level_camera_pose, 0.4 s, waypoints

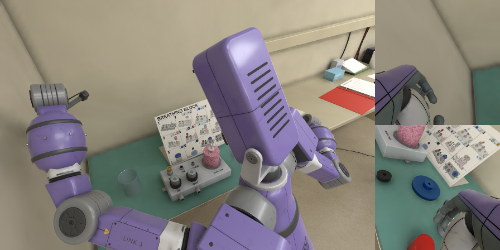R 451 831 834, 0 100 0, -87 0 49, 57, tips 15 11 124, 24 83 126, 6 82 125, -10 40 66. L -426 425 510, 0 100 1, 82 0 -57, 12, tips 17 -28 106, 17 -66 108, 6 -43 74, -10 -41 66. Base. Camera 910, -4 61 79, 100 7 0
R613708459500600500413500549057t500500500i500500500m500500500r500500500 L393606378500600501582500443012t500500500i500500500m500500500r500500500 B500500500

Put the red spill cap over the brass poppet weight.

R614718458500600500413500549057r500500501 Lt500501500i500501500r500500499
